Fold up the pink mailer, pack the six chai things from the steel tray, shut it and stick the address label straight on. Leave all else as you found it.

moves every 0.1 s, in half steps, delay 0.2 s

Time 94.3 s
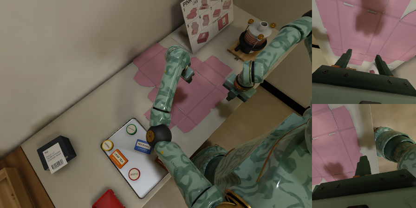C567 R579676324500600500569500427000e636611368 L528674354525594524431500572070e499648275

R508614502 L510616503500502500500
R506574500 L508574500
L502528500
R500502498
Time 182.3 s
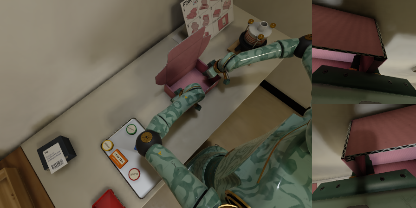C567 R565707381472590534427503432010e650637365 L519709338469591528424495435020e490646269

hold
L498530504
hold
L498532504
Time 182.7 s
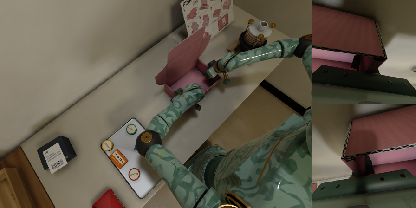C567 R565707381472590534427503432010e650637365 L519709338470591528424495435020e490646269

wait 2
R498504500502498498512 L498524502
L498514502502496508503
L498506504
R500496498502500498500 L498496506504498506497
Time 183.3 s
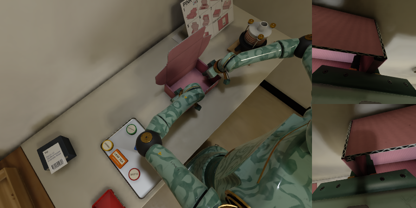C567 R565707381472590534427503432022e650637365 L519709338470591527424495435020e490646269

R507460490502502498500 L495486510
R515418481504504496500 L493478512504500504489
R519394473506506496500 L498482508
R525396477504506496494
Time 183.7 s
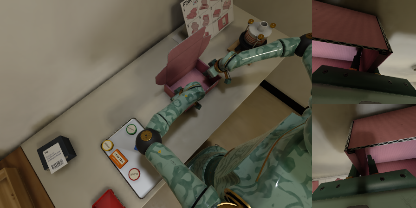C567 R566702380474590535427505432022e650636365 L518707340468591528425494435012e490645269

R546430500492504492500 L498500500
R571466526483502487493 L496500496
R584484536477502487500 L483500477
R586486537477502487492 L468500456500498504500
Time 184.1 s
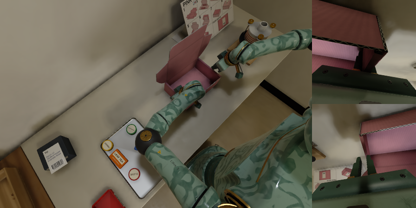C567 R574684378479592534425507434008e656627365 L518705340469590529424495435010e490644270

R584484536477502487500 L459500446
R578484534479500489500 L459500446498498502500
R553490523484500491500 L459502446498496502500e462490454
L459500446e464488454
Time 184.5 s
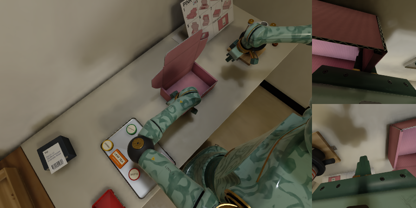C567 R592681385488597519425503434000e668623361 L511705331468590529425494434010e483644263

L457500444
L461502448498498502514
L478500467
L493500488
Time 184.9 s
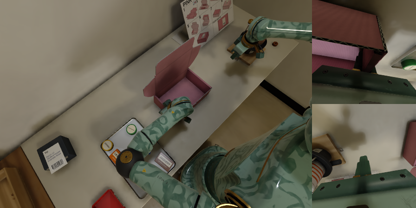C567 R596680387490599514425502434000e671622359 L503705320467590528426494433010e475642252

hold
L502494498
L509460488
L519424481
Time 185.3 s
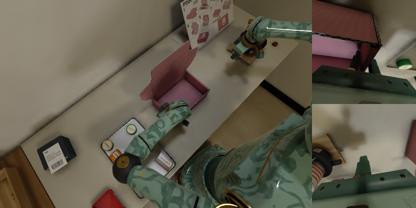C567 R596680387490599514425502434000e671622359 L501705317466590527427493432024e473642249

L525406475
L522410469498500498523
L499436448491498487500
L476464423481498475531
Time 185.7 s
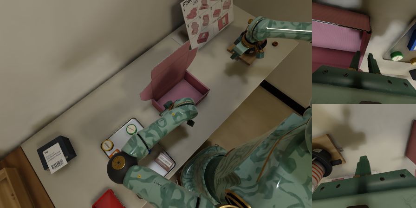C567 R596680387490599514425502434000e671622359 L505690313467590528426493433025e471634249

L465478408478498469500
L466480414478498469500
L481488445485498479500
L495496480
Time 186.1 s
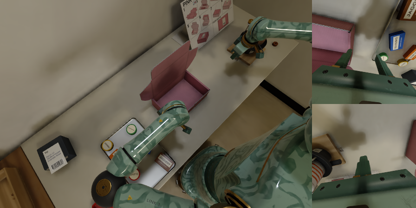C567 R596680387490599514425502434000e671622359 L500682298482597517426498432070e465626236

hold
hold
hold
hold
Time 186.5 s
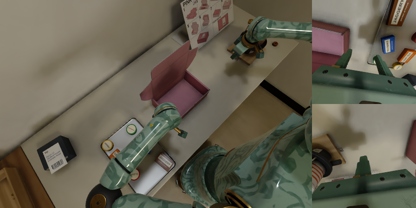C567 R596680387490599514425502434000e671622359 L499681293488599512427500432070e463625228

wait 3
R500498498 L500498498
R500498496 L500498496
hold
R502498498
hold
hold
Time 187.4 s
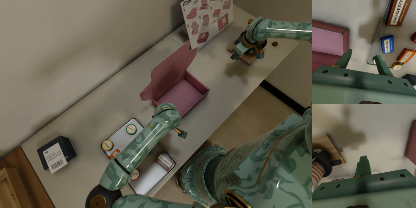C567 R596680387490599514425502434000e671622359 L499681293488599512427500432070e463624228

B499497504
B495489515
B491479529
B487470542
B485464550
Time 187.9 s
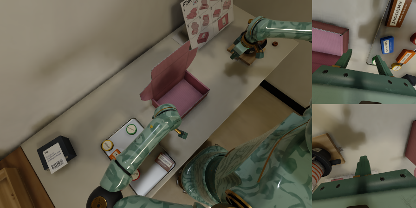C567 R595680387490599514426502433000e671622361 L499681292488599512428500431070e465624226

B485463551
B486466546
B489474536
B493485521
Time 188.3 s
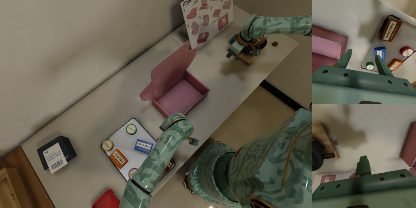C567 R590680390488599513436502424000e668622374 L507681282486599510438500422070e482624212

hold
hold
hold
hold
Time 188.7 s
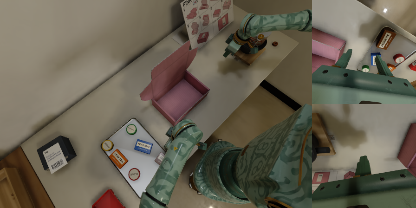C567 R587680391487599512441502419000e666622380 L512681277486599509444499417070e492624206

L488518453502506502511
L471540408504510504516
L461562398504510504500
L460572416504506504500
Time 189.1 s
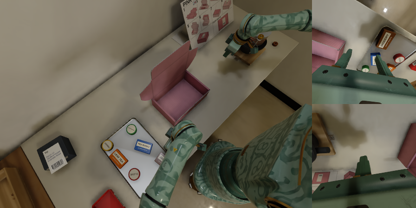C567 R587680391487599512441502419000e666622380 L511682275485598510442499418070e492625202

L474550453502504502500
L491516483
L498500498
hold
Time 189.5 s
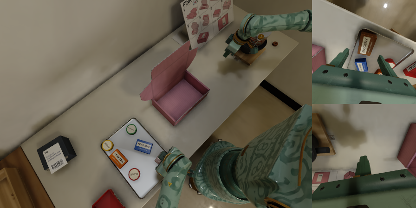C567 R587680391487599512441502419000e666622380 L504695258484598513438500422086e498631180

hold
hold
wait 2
L502522498500500500486
L500544498500500500480
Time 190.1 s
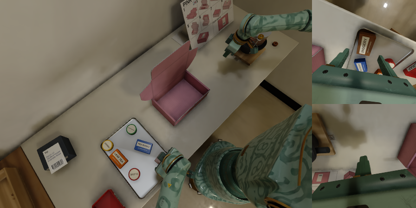C567 R587680391488599512441502419000e666622380 L503695257484598513438500422086e498631180

L500554496
L500552498
L502542498
L502532500
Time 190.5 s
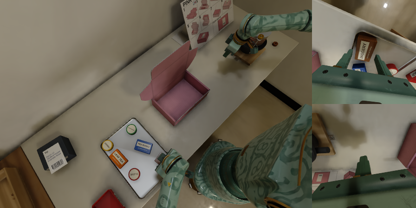C567 R586680391488599512441502419000e666622380 L503704257484598513438500422066e499635180

L500516500
L500512498498500500478
L500512498
hold
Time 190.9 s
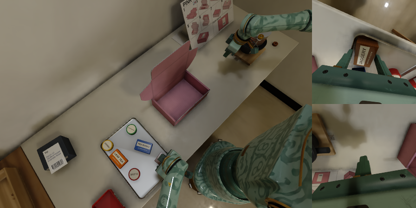C567 R587680390487598512441502419000e666622380 L503708257484598514438501422065e499637180

hold
hold
hold
L498506496
L498478496
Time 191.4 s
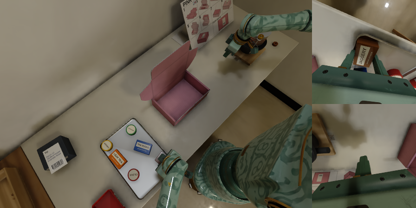C567 R587680391487599512441502419000e666622380 L504708257484598515437502422051e499637180

L498444496
L500420500
L502418500
L500446500
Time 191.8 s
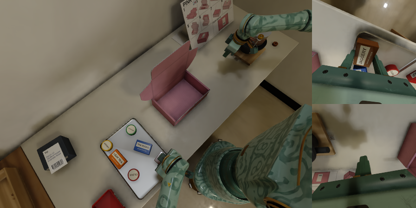C567 R586680391488599512441502419000e666622380 L503701257484598513438500422051e499635180

L500478498
hold
hold
L496474544500504500500
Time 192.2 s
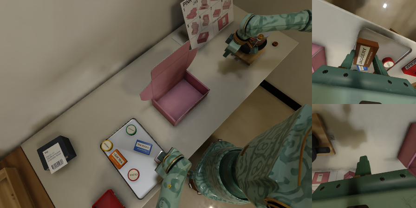C567 R587680391488599512441502419000e666622380 L503692257484598513438500422051e498630179

L489454590500508500500
L488456614500510500500
L488472618502510500500
L488484618502510502500
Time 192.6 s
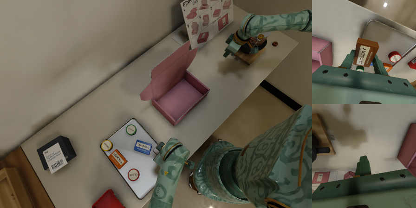C567 R587680391488599512441502419000e666622380 L502686269484598513435500424051e495630188

L488492620502510502500
L492498622502510500500
L500498622502510500500
L524498615
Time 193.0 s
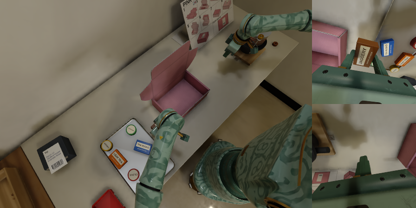C567 R586680391488599512441502419000e666622380 L499684294485598514430500429051e492630212

L546500607
L563502601502502502500
L569502598
L573500598
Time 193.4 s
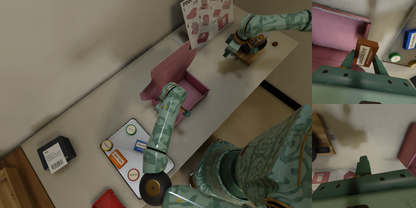C567 R587680391488599512441502419000e666622380 L505684317486598514427500431051e496630236

L573500598
L573502598
L571506596
L565524588
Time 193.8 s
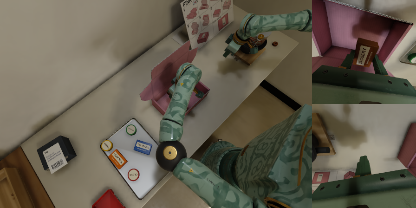C567 R587680391488599512441502419000e666622380 L520685338486598514427499432051e508630258

L556548575
L532582544
L511602517
L500582500
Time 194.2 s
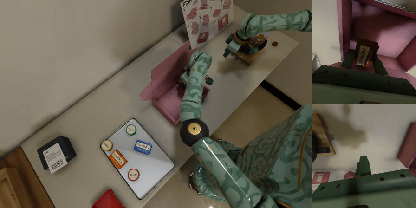C567 R587680391488599512441502419000e666622380 L533692355486598514427499432051e527632275

L498548498
L500530498
L500524498
L500516498
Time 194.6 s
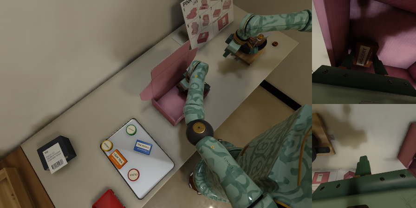C567 R586680391488599512441502419000e666622380 L533707356486598515427500432051e533641277

L498512498500500500510
L498510498498500500506
hold
hold
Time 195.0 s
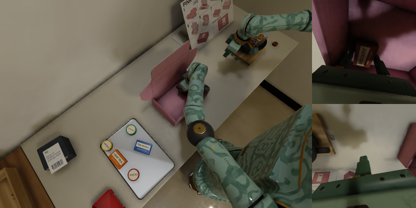C567 R587680391488599512441502419000e666622380 L533709356486598516427500432061e534642276

hold
hold
hold
L500450500
L500400496e464446496
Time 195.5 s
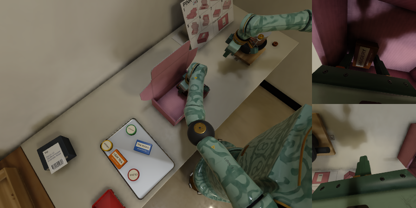C567 R587680391487599512441502419000e666622380 L533710356486598515427500432057e535643277

L493380488
L483390473
L463424444
L442458415
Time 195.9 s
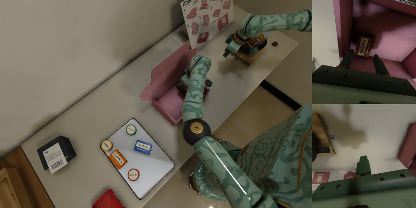C567 R587680391487599512441502419000e666622380 L532694355486598515427500432057e528634275

L429486400
L427494396
L429498396
L429498394
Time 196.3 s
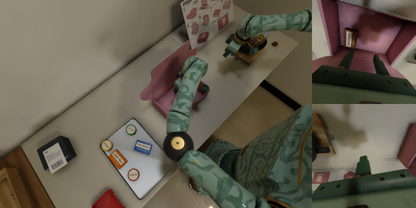C567 R586680391487599512441502419000e666622380 L522683340486598516427500432057e511629262

L427500396
L425502398498498500504
L423504404
L417504406498498500506
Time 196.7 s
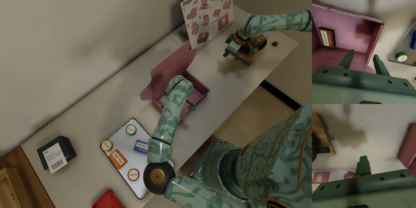C567 R587680391487599512441502419000e666622380 L507683319486598516427500432057e498630240

L413506409
L410508413500498500505
L410508415500496500500
L412508415498496500505
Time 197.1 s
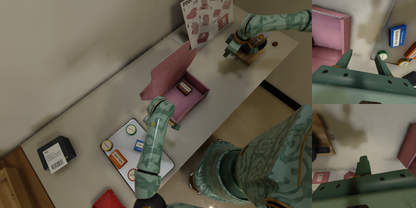C567 R587680391487599512441502419000e666622380 L490684300486598515427500431067e492631219

L410506415
L412508417500498500506
L410510417
L412516417500496502500
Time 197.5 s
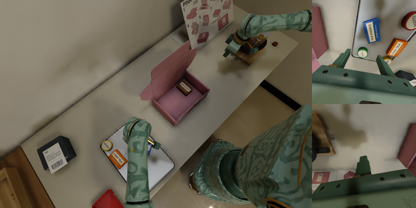C567 R587680391487599512441502419000e666622380 L471686282486598515429500430077e492632203

L420534422
L433552436
L460540462
L487516485
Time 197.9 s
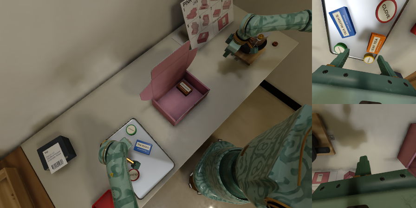C567 R587680391487599512441502419000e666622380 L453690265485598515430500429083e494633193

hold
hold
hold
hold
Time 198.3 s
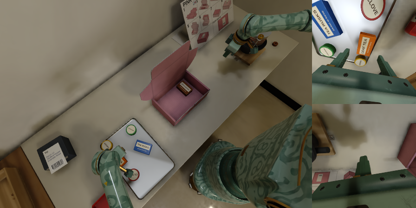C567 R587680391487599512441502419000e666622380 L448695260485598515430500429083e495635191

hold
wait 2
L498522498500500500488
L496544496500500500482
L498556496
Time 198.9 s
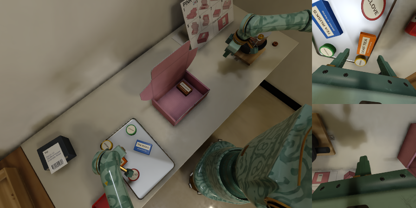C567 R587680391488599512441502419000e666622380 L448695260485598515430500429083e495635191

L500550498
L502542498
L500530498500500500500
L500516498
